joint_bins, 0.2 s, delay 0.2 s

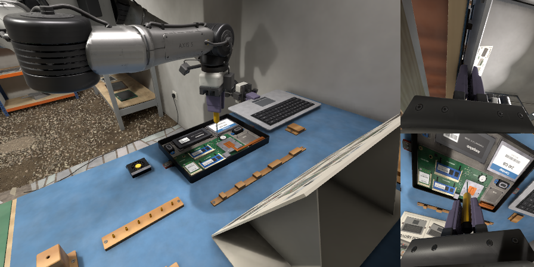R joints 83 33 -92 96 84 -85 -108, 541 -137 146, 0 0 -100, 14 99 0, 16. L joints 53 42 -94 69 -121 -36 100, 639 231 12, 75 -66 0, 0 0 100, 5. Torso joints 300. Base. Camera 659 -672 406, -26 80 -54, 96 26 -7

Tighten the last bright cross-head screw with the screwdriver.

126 128 128 127 126 129 124 0 128 128 128 128 128 128 128 0 128 128 128 128
